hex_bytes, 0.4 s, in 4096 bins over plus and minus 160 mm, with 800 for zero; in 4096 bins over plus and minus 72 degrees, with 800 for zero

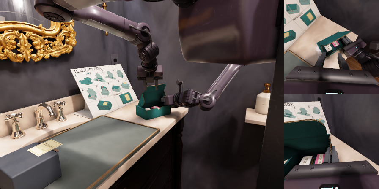R 117 268 941, -49 24 84, 86 2 50, 2. L 40 166 807, 7 80 59, 100 -3 -8, 40. Base. Camera 344, -1 24 97, 100 3 0

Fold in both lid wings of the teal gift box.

7FE801805800800800FF1B4D7A890857679DB30A36800800800
